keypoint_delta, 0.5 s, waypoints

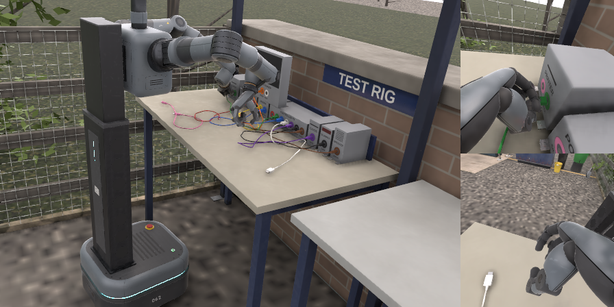R 107 577 1551, 33 88 -34, -88 15 -45, 18, tips 17 23 108, 26 71 109, 6 44 75, -13 40 67. L 62 685 2333, 59 71 38, 60 -8 -79, 0, tips 12 -51 100, 23 -38 102, 6 -45 64, -14 -43 57. Base. Camera 1568, 3 41 91, 100 -7 0

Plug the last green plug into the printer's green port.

R503501503504499502496500498t500500500i500500500m500500500r500500500 L509500509501499500502499500t507496500i500503497m500500500r500500500 B500500500
